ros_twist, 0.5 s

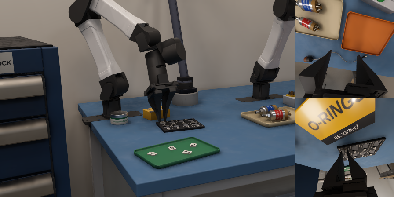R 230 -186 21, 44 -1 -90, 9 100 3, 14. L 397 294 117, -4 -3 -100, 0 100 -3, 75. Camera 1193 -560 310, -92 32 -21, 33 94 -4

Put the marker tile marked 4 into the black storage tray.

right_twist: {linear: {x: 0.002, y: -0.006, z: 0.003}, angular: {x: -0.02, y: 0.02, z: 0.03}}
right_gripper: {position: 0.029}
left_twist: {linear: {x: 0.000, y: 0.000, z: 0.000}, angular: {x: 0.00, y: 0.00, z: 0.00}}
left_gripper: {position: 0.075}
